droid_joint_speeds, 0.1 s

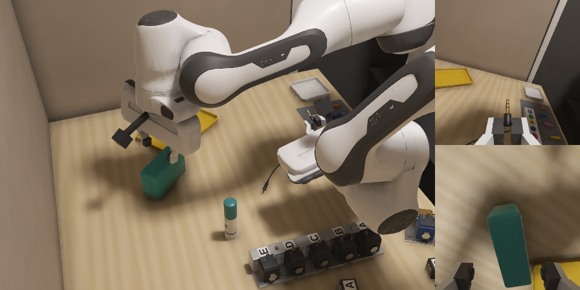R joints -124 -73 114 64 69 71 -42, 789 -65 109, 11 9 -99, 64 -77 0, 65. L joints -4 18 31 140 122 68 30, 480 -11 171, 20 -98 -1, -95 -20 25, 6. Camera 755 785 818, -8 -76 -64, -99 13 -4

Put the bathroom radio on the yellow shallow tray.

[-0.34, -0.26, 0.10, -0.64, -0.06, 0.11, -0.13, 0.18, -0.01, 0.00, -0.01, 0.01, -0.01, 0.01, 0.00, 1.00]
